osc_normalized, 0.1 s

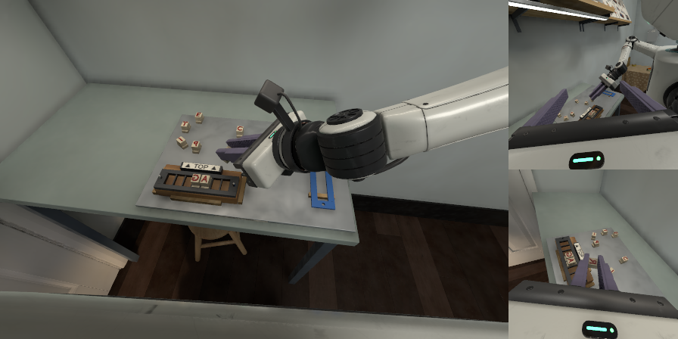R 427 73 123, 48 64 -60, 83 -56 6, 21. L 253 290 348, 55 -81 -18, -82 -57 6, 128. Base. Camera 143 4 442, 59 3 -80, 5 -100 0

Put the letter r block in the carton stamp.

[-0.034, 0.027, -0.008, 0.006, -0.001, 0.112, 1.00, 0.000, 0.000, 0.000, 0.000, 0.000, 0.000, -1.00, 0.000, 0.000, 0.000]
